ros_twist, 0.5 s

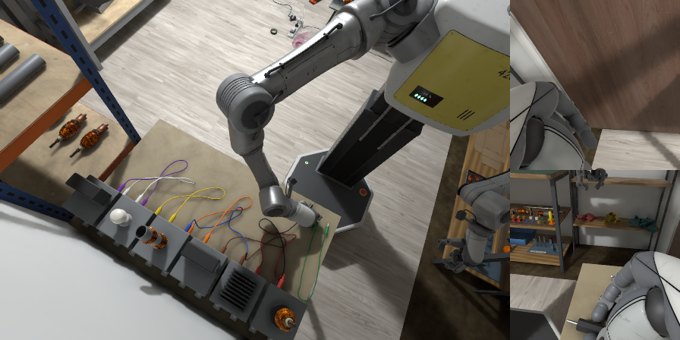R 391 -133 804, -52 9 -85, 17 99 0, 6, tips 17 35 122, 18 67 124, 7 47 80, -11 44 71. L 328 330 848, 12 -17 -98, -82 -57 0, 13, tips 16 -30 122, 18 -71 124, 7 -47 80, -11 -43 71. Base. Camera 739 -255 1720, -38 -13 -92, -48 87 8

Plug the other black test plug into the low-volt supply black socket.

right_twist: {linear: {x: 0.000, y: 0.000, z: 0.000}, angular: {x: 0.00, y: 0.00, z: 0.00}}
right_gripper: {position: 0.000}
right_thumb: {thumb_x: 0.001, thumb_y: 0.011, thumb_z: -0.002}
right_index: {index_x: 0.002, index_y: -0.015, index_z: -0.004}
right_middle: {middle_x: 0.000, middle_y: 0.000, middle_z: 0.000}
right_ring: {ring_x: 0.000, ring_y: 0.000, ring_z: 0.000}
left_twist: {linear: {x: 0.000, y: 0.000, z: 0.000}, angular: {x: 0.00, y: 0.00, z: 0.00}}
left_gripper: {position: 0.013}
left_thumb: {thumb_x: 0.000, thumb_y: 0.000, thumb_z: 0.000}
left_index: {index_x: 0.000, index_y: 0.000, index_z: 0.000}
left_middle: {middle_x: 0.000, middle_y: 0.000, middle_z: 0.000}
left_ring: {ring_x: 0.000, ring_y: 0.000, ring_z: 0.000}
cmd_vel: {linear: {x: 0.000, y: 0.000}, angular: {z: 0.000}}
